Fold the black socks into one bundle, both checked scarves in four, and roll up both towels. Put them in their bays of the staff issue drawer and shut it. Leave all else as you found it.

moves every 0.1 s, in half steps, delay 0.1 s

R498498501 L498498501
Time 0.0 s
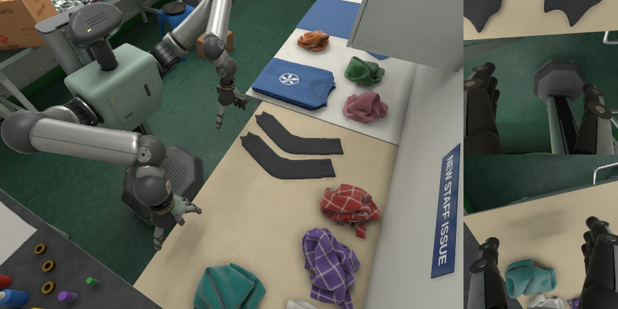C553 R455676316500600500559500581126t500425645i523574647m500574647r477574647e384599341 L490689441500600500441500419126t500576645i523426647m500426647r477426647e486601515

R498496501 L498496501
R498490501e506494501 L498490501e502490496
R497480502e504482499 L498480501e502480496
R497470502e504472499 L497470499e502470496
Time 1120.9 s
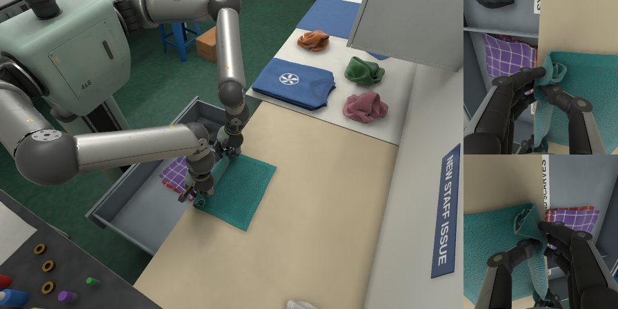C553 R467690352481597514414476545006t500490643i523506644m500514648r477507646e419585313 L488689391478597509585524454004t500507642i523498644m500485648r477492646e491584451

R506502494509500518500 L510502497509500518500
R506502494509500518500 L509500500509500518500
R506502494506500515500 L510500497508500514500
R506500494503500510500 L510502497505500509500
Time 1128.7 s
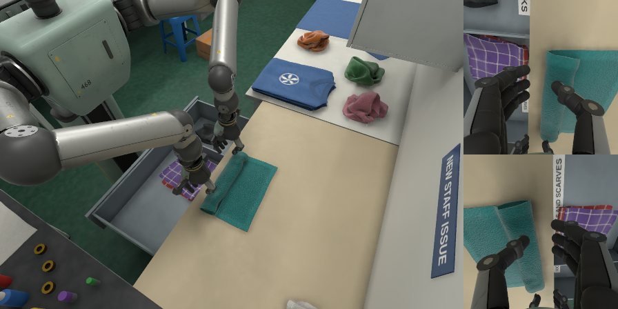C553 R469684352500600503412498547033t500474645i523524647m500525647r477524647e415579310 L490684391497600499588502453032t500525645i523476647m500476646r477476647e492579459

R506512494 L505512497
R507512496 L505512497
R505512497 L504512498
R505512497 L504512498
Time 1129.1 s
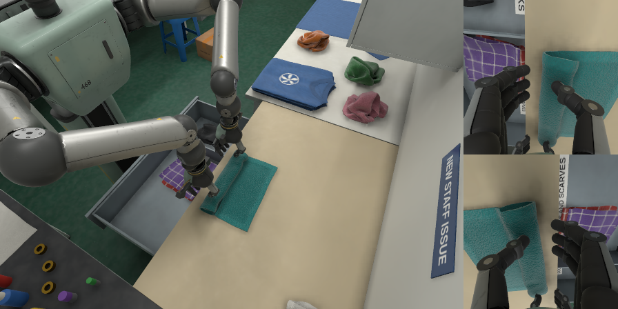C553 R470687351500600503412498547033t500474645i523524647m500525647r477524647e416581311 L492687390497600499588502453032t500525645i523476647m500476646r477476647e492581457

R507512496 L504512498
R504510498 L502510499
R500508500e506502508 L500508500
R498506501500500500500 L498506501
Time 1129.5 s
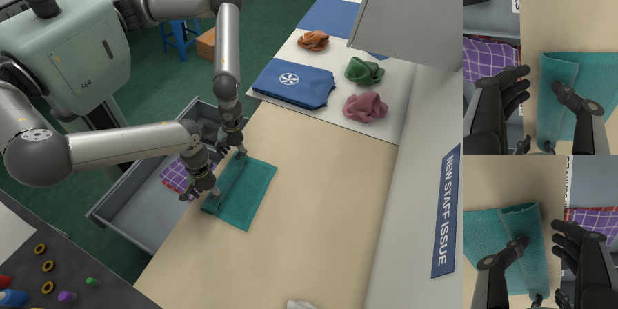C553 R472690350500600503412498547033t500474645i523524647m500525647r477524647e417583312 L493690389497600499588502453032t500525645i523476647m500476646r477476647e492583456

R497506499 L498506501
R498506501 L498508501
R498508501 L498508501
R500508500t500501500 L498508501
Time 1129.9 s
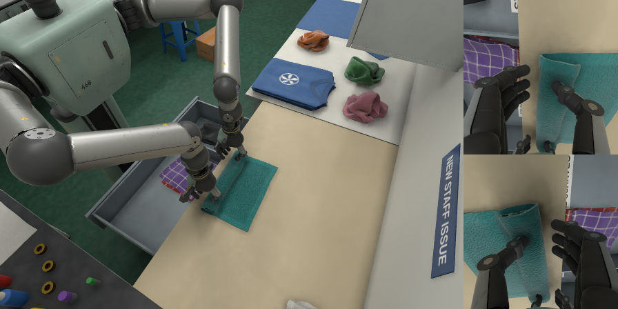C553 R472692350499600503412498547033t500474645i523524647m500525647r477524647e417583312 L493692389497600499588502453032t500525645i523476647m500476646r477476647e492584456

R498508501 L498508501t500501500
R498508501 L498508501
R498510501 L498508501
R498510501 L498510501
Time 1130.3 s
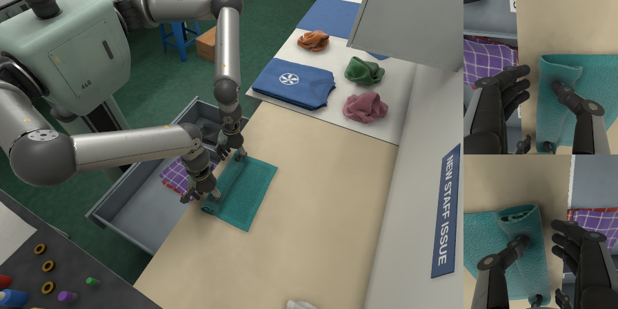C553 R472694350500600503412498547032t500475645i523524647m500525647r477524647e418584312 L493693389497600499588502453032t500525645i523476647m500476646r477476647e492585456

R497510499t500499500 L498510501
R492508502 L493508504t500502501
R488506507 L488508507
R484506508t500499501 L486506508t500502502
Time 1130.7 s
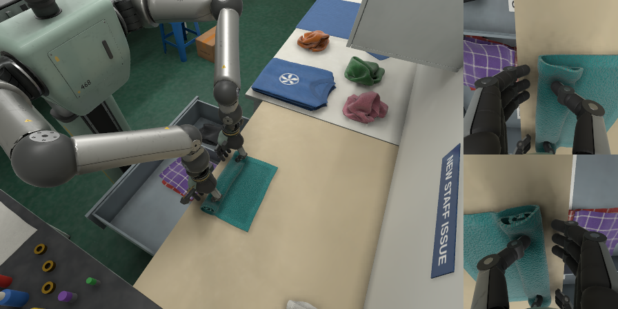C553 R472695350500600503412499547032t500475644i523524647m500525647r477524647e418585312 L493694389498600498588501453031t500525644i523476647m500476646r477476647e492586455

R482506509 L485506510
R481504508 L483508511
R481506508t500503500 L481508510t500497500e499500494
R481506508t500504500 L481508510
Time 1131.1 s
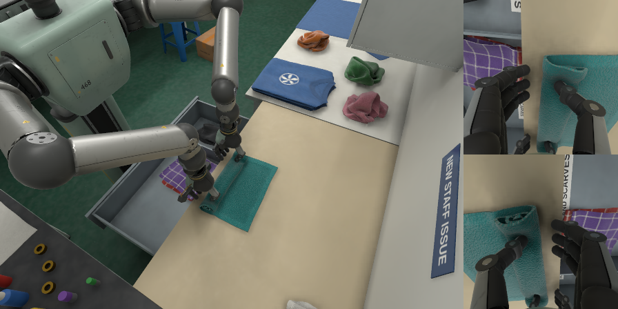C553 R470695351501600503412499547036t500471645i523524647m500525647r477524647e417585311 L491694390498600498588500453036t500530646i523476647m500476646r477476647e492586457

R481506508t500505500 L482508512t500494500
R480506509 L483508511t500493499
R480506509t500506500 L483508511
R481506508t500506499 L482508512t500492499
